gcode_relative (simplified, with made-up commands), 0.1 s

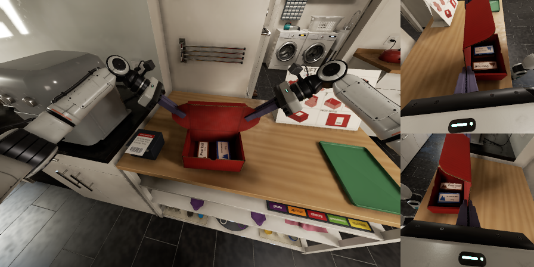R 579 -195 1032, 16 69 -71, 98 -20 2, 2. L 601 74 1032, 5 -71 -70, -100 -5 -3, 2. Base. Head 0 45. Camera 152 0 1364, 71 0 -70, 0 -100 0

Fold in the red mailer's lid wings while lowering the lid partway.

T1 G91 G1 X-1.3 Y1.0 Z0.0 A0.1 B0.5 C-5.7 S0.3
T2 G91 G1 X-1.5 Y-0.4 Z-0.1 A0.0 B0.7 C5.8 S0.4
